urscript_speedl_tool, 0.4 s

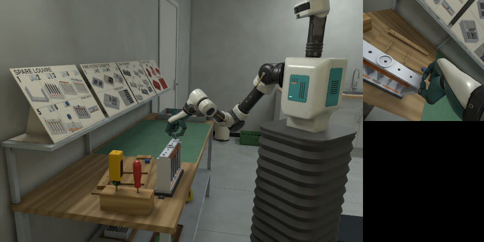R -22 396 1301, 0 100 0, -98 0 19, 0, tips 17 35 106, 19 54 108, 7 44 68, -10 41 61, -21 40 55. Base. Camera 580, 1 23 97, 100 -2 0

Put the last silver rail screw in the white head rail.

speedl(in_tool([0.000, -0.001, 0.012, 0.00, 0.00, 0.00]), a=5)
rq_move(255)
set_thumb([0.000, 0.000, 0.000])
set_index([0.000, 0.000, 0.000])
set_middle([0.000, 0.000, 0.000])
set_ring([0.000, 0.000, 0.000])
set_little([0.000, 0.000, 0.000])
set_base([0.000, 0.000, 0.000])
